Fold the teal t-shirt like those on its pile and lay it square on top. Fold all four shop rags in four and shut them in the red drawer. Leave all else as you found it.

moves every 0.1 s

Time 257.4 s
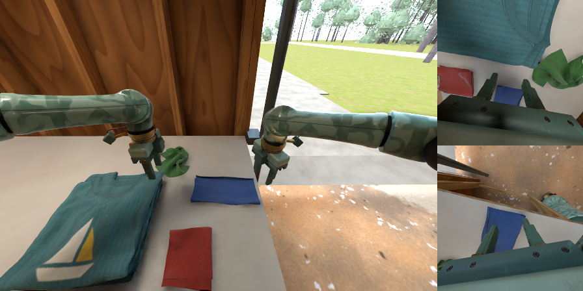C535 R538606341497600502545503411051e593539294 L446594340500600501500499600052e397528287 E500536

R497509503502480501500 L480493496
R497509502502481501500e498508502 L480492496
R497510502501481501500 L480492496
R496509502501480501500 L480492496
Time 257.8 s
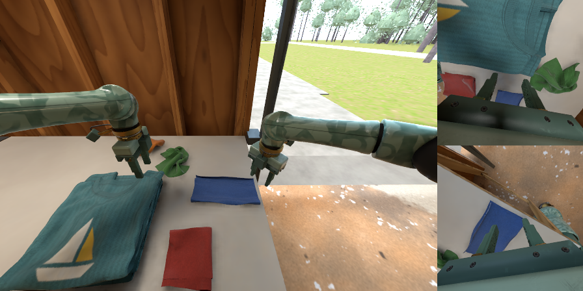C535 R536610343494600502571505430051e593543295 L437591338500600501500499600052e391527283 E500536

R496509502501480501500 L480493496
R496509502502481501500 L480493496
R496509502502481501500 L480492496e491495490
R497509502502481501500 L480492496
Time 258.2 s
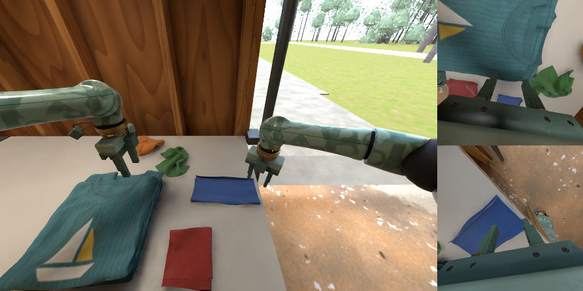C535 R534614344492600502588508453051e592548295 L429588337500600500500500600052e386527278 E500536

R497509502501480501500 L480493496
R496509502501480501500 L480493496
R496509503501481501500 L480492496500500501500
R496509502502481501500 L481492496
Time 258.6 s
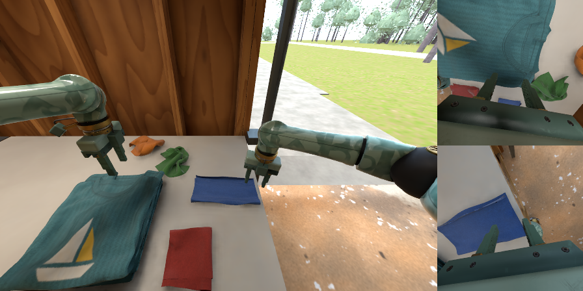C535 R533618345491600501597509476051e590553296 L421586335501600500500500600052e382526274 E500536

R497509502502481501500 L481493496
R498507501501485501500 L484494497
R499503501500492500500
hold
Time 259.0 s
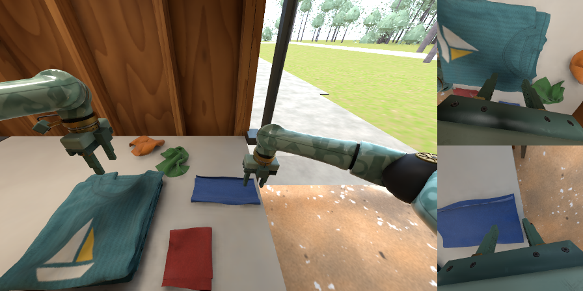C535 R532621346489599499599511500051e589556296 L414583334500600500500500600052e379527271 E500536

hold
hold
R500507499
R500515499
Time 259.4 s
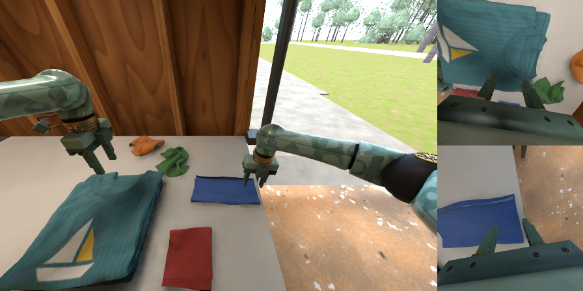C535 R532622346490599499599510500051e588557296 L414583334500600500500500600052e379526271 E500536

R500515499
R500509500
R500505500
R500505500
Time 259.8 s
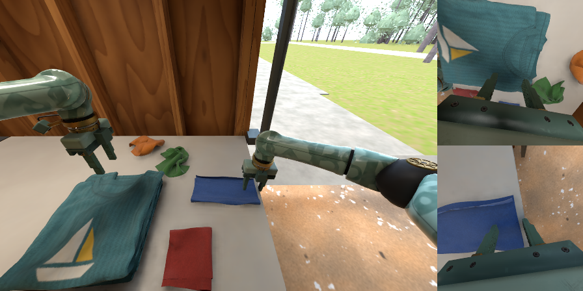C535 R532627346490599499599510500051e588559296 L414583334500600500500500600052e379526271 E500536

R500505499
R500505499501500500495
R499504499
R498503499500500501491
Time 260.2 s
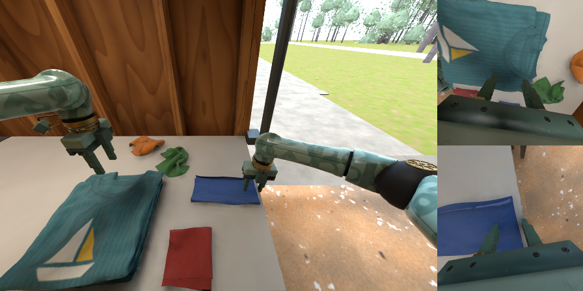C535 R532629346490600501600510500047e588560296 L414583334500600501500499600052e379527271 E500536

R495503499499500501500
R493503499499500501495
R492503499
R493502499500500502494
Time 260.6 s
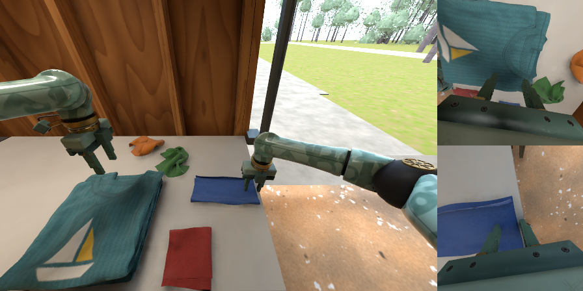C535 R532629346491600499600509500040e586560296 L414583334500600500500500600052e379527271 E500536

R493502499e499499501
R495502500501500502495
R494502500
R495502500500500502493
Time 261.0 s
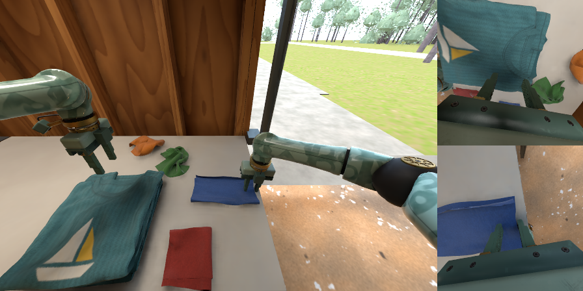C535 R530628346491600500600509500032e586559297 L414583334500600500500500600052e379526271 E500536

R494502500 L499500500
R495501500500500502495
R495501500
R496501500501500501496
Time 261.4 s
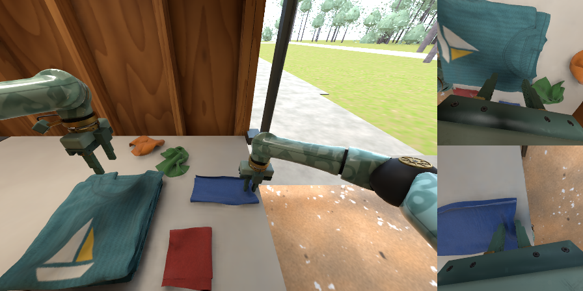C535 R529628346490599499599510500022e585559297 L414583334500600500500500600052e379526271 E500536

hold
R497501500500500501495
R497501500
R496500500500500500493
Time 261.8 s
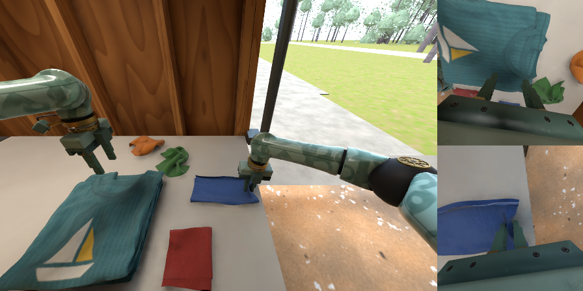C535 R528629346490599499599510500014e585559297 L414583334500600500500500600052e379526271 E500536

R497500500500500500493
R498500500
hold
R499500499
hold
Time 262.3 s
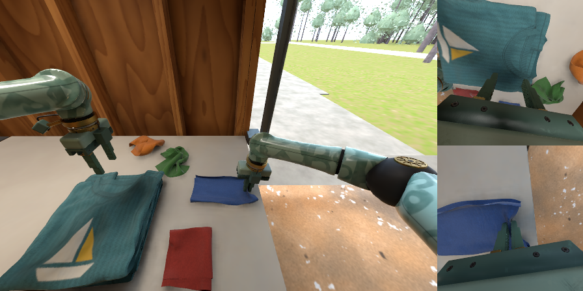C535 R527629346490599499599510500007e584559297 L414583334500600500500500600052e379526271 E500536

hold
hold
R498493500501500498500
R496486500501500496500
R494482499500500495500
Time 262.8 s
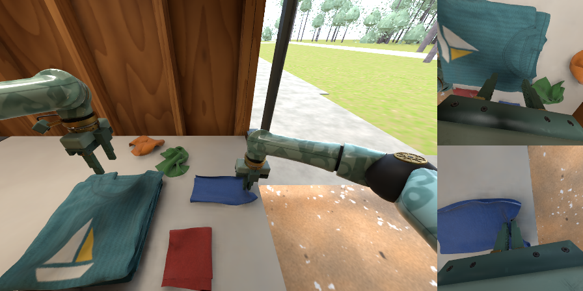C535 R526625346493600500600507500007e583558298 L414583334500600500500500600052e379526271 E500536

R494482499500500495500
R495482499500500495500
R495484499500500496500
R497490499
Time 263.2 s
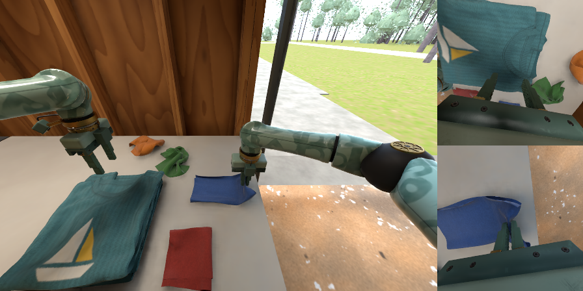C535 R524618346499600500600501500007e579552299 L414583334500600500500500600052e379526271 E500536

R499496500500500499500
hold
hold
hold
R494492499501500497500
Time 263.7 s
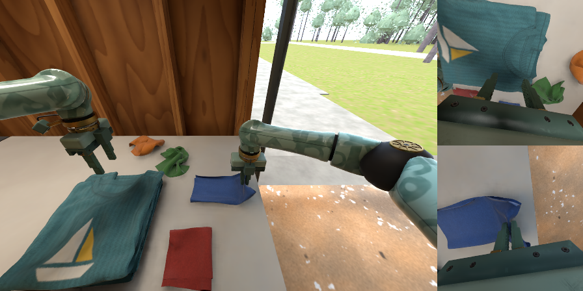C535 R524618346500600500600500500007e578552300 L414583334500600500500500600052e379526271 E500536

R488486500503500495500
R484482500504500494500
R483483499503500494500
R482487499503500495500
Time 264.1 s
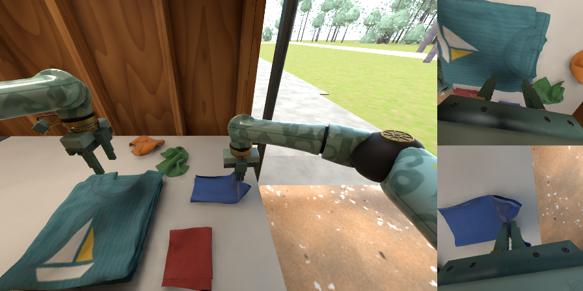C535 R518612346508600504600492500007e572547301 L414583334500600500500500600052e379526271 E500536

R481491500503499496500
R481493500503499496500
R480493500502500496500
R480493499502500496500
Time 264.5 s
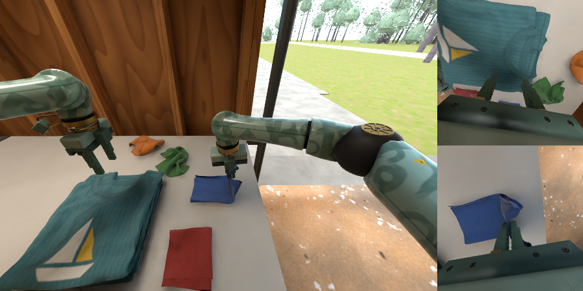C535 R510609346513599508599487500007e562544302 L414583334500600500500500600052e379526271 E500536

R480494499503500496500
R481499500503499495500e474494498
R481504500503499495500e472499498
R481507500503499495500
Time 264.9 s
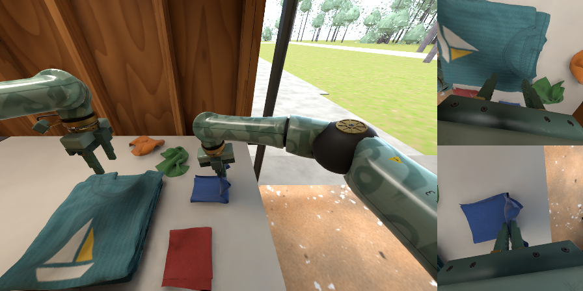C535 R502608346520597512598480501007e551543302 L414583334500600500500500600052e379526271 E500536

R482508499503500496500
R482508499503500496500
R482508499503499495500
R484510500503499496500
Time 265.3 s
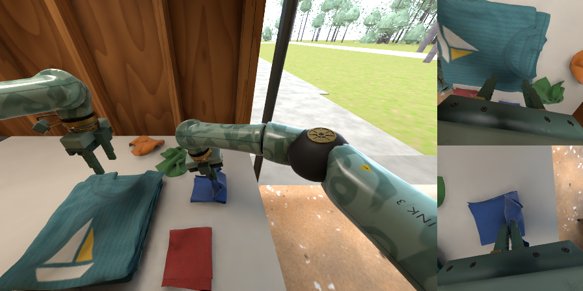C535 R495611346525596515597474500007e540546300 L414583334500600500500500600052e379526271 E500536

R487513500503499497500
R490515500502499497500
R490515500502499497500
R489514500502500497500
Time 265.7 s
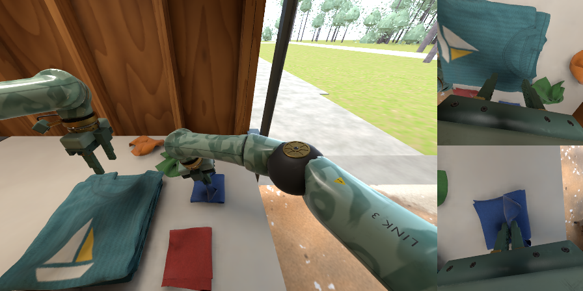C535 R489618346530593519595469501007e531551297 L414583334500600500500500600052e379526271 E500536

R490514499502500497500
R494508499
R498503500
hold
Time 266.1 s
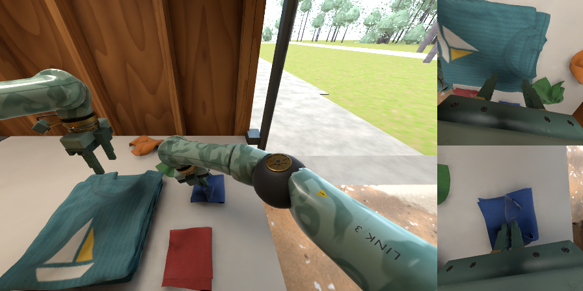C535 R486622346533592520594466500007e525555294 L414583334500600500500500600052e379526271 E500536

hold
hold
R497499500500500503508
R493499500500500507523
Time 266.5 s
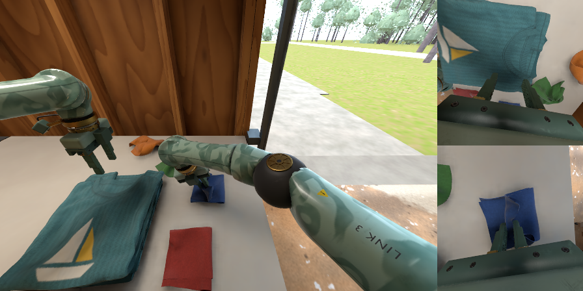C535 R485622346530593520595469500027e526555294 L414583334500600500500500600052e379526271 E500536

R492499500500500510500
R491499499500500510500
R489499499500500510500
R486499499500500509500
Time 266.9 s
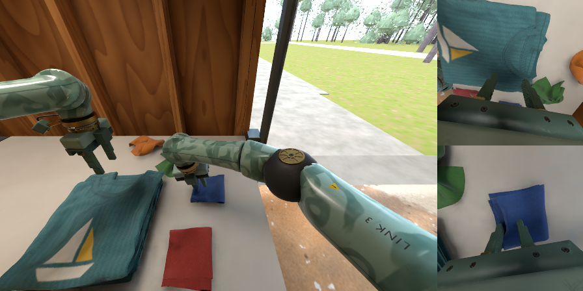C535 R481622346517596520598483500030e531554296 L414583334500600500500500600052e379526271 E500536

R485499499499500509500
R484500499499500509500
R485500500499500510500
R485500499499500509500
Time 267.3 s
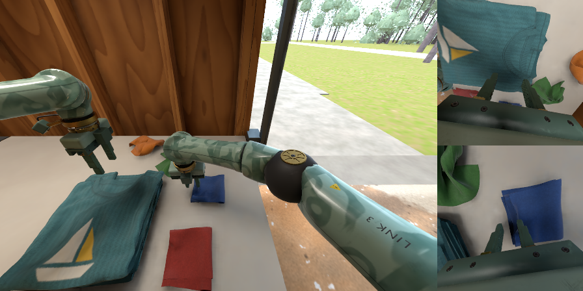C535 R475622346504598519600496500030e531555296 L414583334500600500500500600052e379526271 E500536

R485499499499500509500e500499500
R485497499499500509500
R489486499499500507500
R494476498499500504503
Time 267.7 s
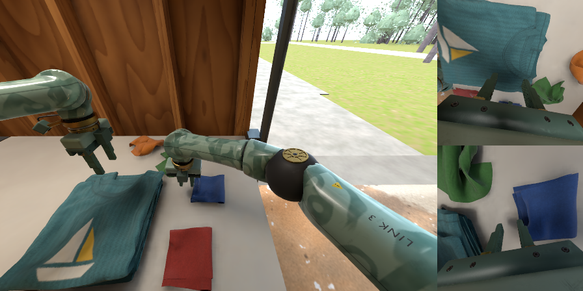C535 R469619346494598517600506500030e532554297 L414583334500600500500500600052e379526271 E500536

R496470498500500503500
R499470497500500502505
R515476493499500500500
R533481489498500498504
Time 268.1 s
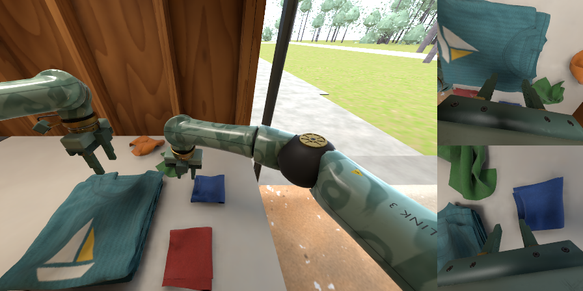C535 R473608344492598517600508500041e537548299 L414583334500600500500500600052e380526271 E500536

R544484487497499497500e546482510
R545485486496499497504e545481506
R545485485496500497500
R545485485496500496504
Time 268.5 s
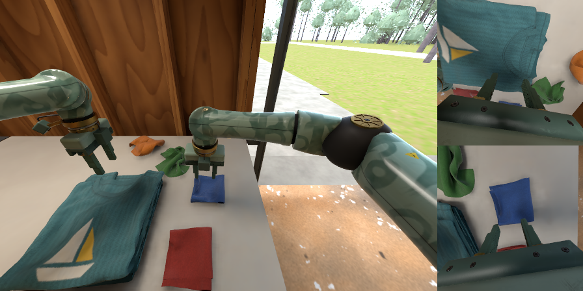C535 R491601338496599513600504500049e556541302 L414583334500600500500500600052e379526271 E500536

R545485486496500496500
R542487487496500496500
R527491491
R511497496
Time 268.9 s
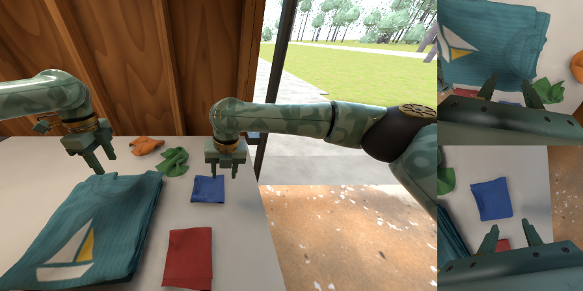C535 R504597334499600509600501500049e570536301 L414583334500600500500500600052e379527271 E500536

hold
hold
R509495507 L516498507500505500500
R517489514499500500500 L531496515500511500500
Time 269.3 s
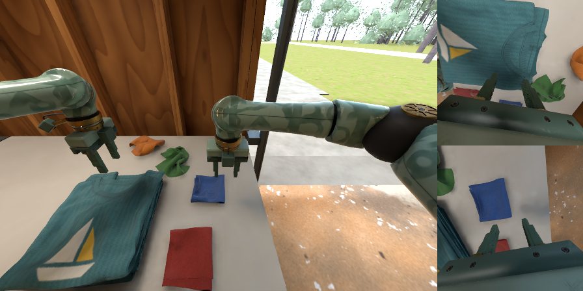C535 R507595336500600508600500500049e571536301 L418583336500600500505500600052e381526272 E500536

R522487518498500500500 L539495519500513500500
R522488517498500500500 L538495519500513500500
R521486517499500500500 L537495518500513500500
R521486517499500500500 L538495518500514500500
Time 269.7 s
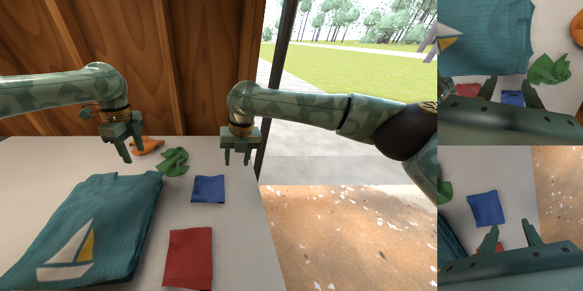C535 R515590344500600506600500500049e575534300 L434581344500600500524500597052e392525283 E500536

R522487518 L538495519500514500500
R522487518499500500500 L538495519501514500500e534499520
R521487517498500500500 L537495518501513500500e535499518
R520487517 L537495518501513500497e538501518
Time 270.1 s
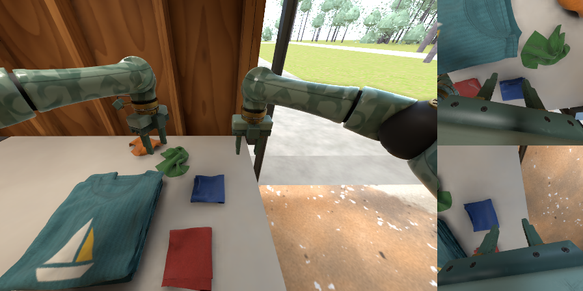C535 R523585350499600504600501500049e576533299 L448579351500600500540500591052e407525292 E500536

R520487517499500500500 L537495519500513500497
R521486517499500500500e496492500 L538495519500514500500
R521487517499500499500e493493500 L538495519500514500500
R521487517499500499500 L537495519501513499500
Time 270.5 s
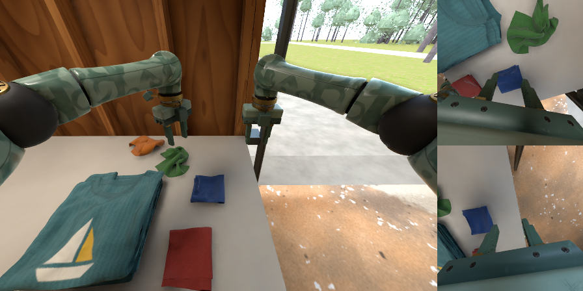C535 R532580358500600502600500500049e575531299 L463577359500600499558501582049e426527298 E500536

R519489516 L534496518501512500500
R517489514499500500500 L532495518501511500500
R513491510 L524496512501509500500
R507495504 L511499504
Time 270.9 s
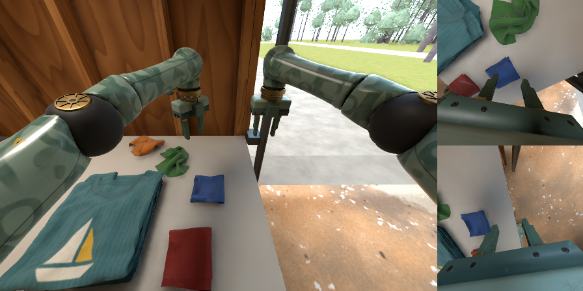C535 R539576364500600500600500500049e570531299 L477576366500600500571500571049e449531299 E500536

L501499501
hold
hold
hold
